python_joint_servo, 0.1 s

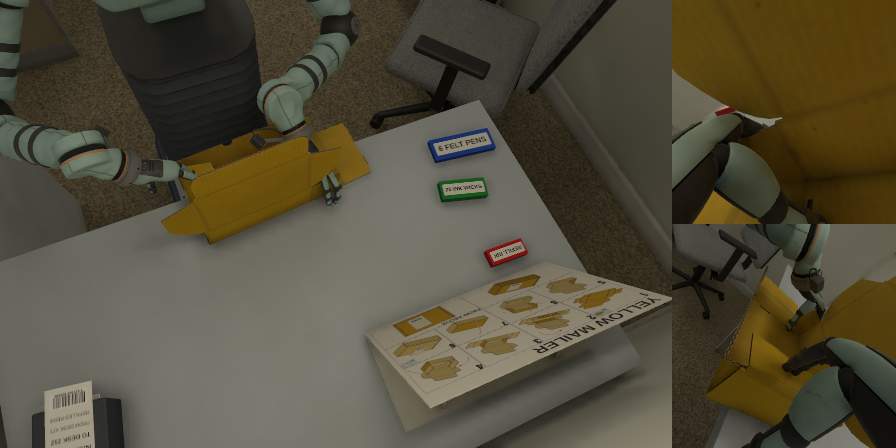R joints 31 39 -23 113 97 -91 -3, 428 -121 878, 3 8 -100, 25 97 8, 81, tips 13 -9 103, 16 83 106, 4 89 105. L joints 27 25 -38 109 16 -100 119, 514 140 823, 36 -17 -92, -80 -57 -21, 77, tips 14 4 103, 18 -81 106, 4 -89 105. Torso joints 244. Base. Camera 928 -45 1760, -32 20 -93, 39 92 6
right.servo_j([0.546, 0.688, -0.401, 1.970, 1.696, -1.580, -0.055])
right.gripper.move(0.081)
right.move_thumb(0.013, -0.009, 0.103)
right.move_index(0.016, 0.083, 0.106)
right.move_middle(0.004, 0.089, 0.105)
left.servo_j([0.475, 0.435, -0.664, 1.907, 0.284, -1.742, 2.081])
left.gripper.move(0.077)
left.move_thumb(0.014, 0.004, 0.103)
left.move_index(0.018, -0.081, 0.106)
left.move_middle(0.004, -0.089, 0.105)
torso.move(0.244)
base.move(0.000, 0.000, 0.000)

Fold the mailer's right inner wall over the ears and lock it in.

right.servo_j([0.606, 0.691, -0.465, 1.924, 1.724, -1.643, -0.053])
right.gripper.move(0.056)
right.move_thumb(0.013, 0.007, 0.104)
right.move_index(0.017, 0.072, 0.106)
right.move_middle(0.003, 0.077, 0.105)
left.servo_j([0.475, 0.438, -0.688, 1.885, 0.244, -1.718, 2.094])
left.move_thumb(0.008, 0.004, 0.103)
left.move_index(0.017, -0.080, 0.106)
torso.move(0.243)
